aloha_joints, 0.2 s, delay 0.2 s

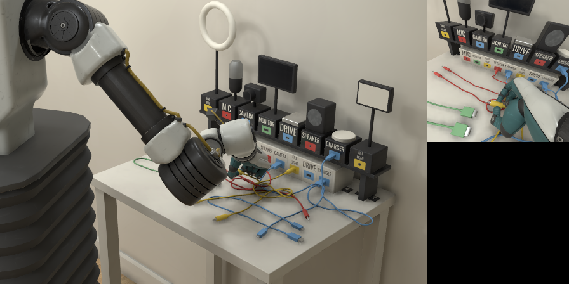R joints -22 46 107 26 -38 61, 397 -410 39, 22 36 -90, 85 -52 0, 1, tips 18 34 106, 19 54 108, 7 45 63, -10 43 56, -22 42 51. Torso joints 422. Base. Camera -1090 -732 809, 88 23 -41, 26 -97 1
[-0.390, 0.800, 1.863, 0.453, -0.658, 1.071, 0.01, 0.018, 0.034, 0.106, 0.019, 0.054, 0.108, 0.007, 0.045, 0.063, -0.010, 0.043, 0.056, -0.022, 0.042, 0.051, 0.422, 0.000, 0.000, 0.000]

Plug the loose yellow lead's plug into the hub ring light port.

[-0.277, 0.583, 1.851, 0.134, -0.853, 1.298, 0.00, 0.019, 0.046, 0.099, 0.022, 0.039, 0.099, 0.007, 0.045, 0.063, -0.010, 0.043, 0.056, -0.021, 0.041, 0.051, 0.422, 0.000, 0.000, 0.000]
